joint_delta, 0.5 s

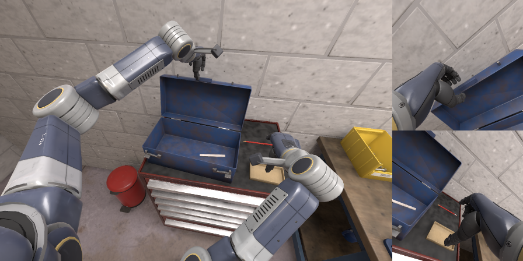R joints -71 46 81 127 -21 -75 -35, 485 -168 219, 34 2 -94, 94 -4 34, 70, tips 15 -12 123, 15 103 125, 6 44 74, -10 40 66, -21 39 59. L joints 24 93 -71 67 52 -63 39, 716 108 369, 32 -4 -95, -94 11 -32, 34, tips 15 -22 124, 21 -71 125, 4 -71 126, -12 -72 122, -27 -74 109. Torso joints 762. Camera 114 15 665, 69 12 -71, 17 -98 0

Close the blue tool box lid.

R571472530574583420431501t501500500i500502500m500500500r500500500l500500500 L462496488453475527507501t500500500i500500500m500500500r500500500l500500500
